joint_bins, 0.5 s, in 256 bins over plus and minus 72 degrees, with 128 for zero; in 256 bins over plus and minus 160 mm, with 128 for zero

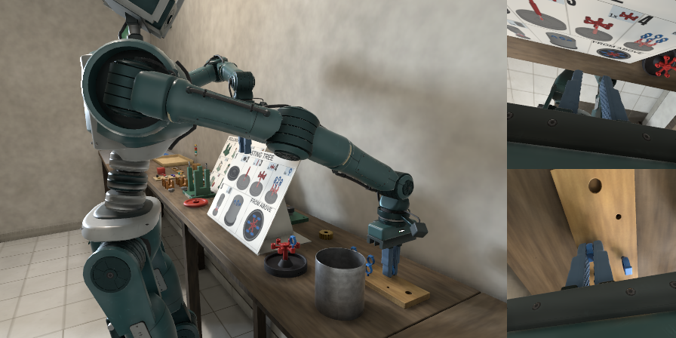R joints 74 18 -109 38 -80 63 -88, 598 -235 32, 0 1 -100, -96 -29 0, 8. L joints 117 44 -111 133 -77 76 -78, 315 140 287, 1 0 -100, 30 -95 1, 25. Torso joints 484. Base. Camera 158 -902 425, 17 97 -19, 98 -18 -2

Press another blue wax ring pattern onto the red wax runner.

148 146 121 180 122 131 159 0 127 128 127 128 127 127 128 58 131 128 128 128
